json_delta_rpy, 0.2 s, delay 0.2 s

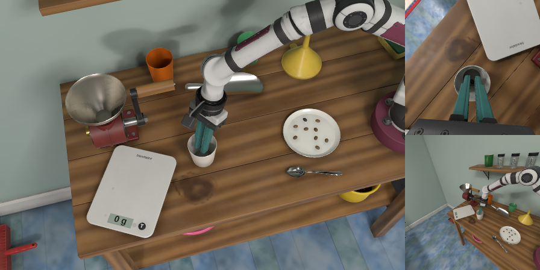R 349 -410 72, 26 -4 -97, -17 -99 0, 9. Camera 779 -99 1040, -41 -29 -87, -52 86 -4

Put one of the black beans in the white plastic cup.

{"arm": {"position": {"x": 0.0, "y": 0.0, "z": -16.2}, "grip": 0.10}}
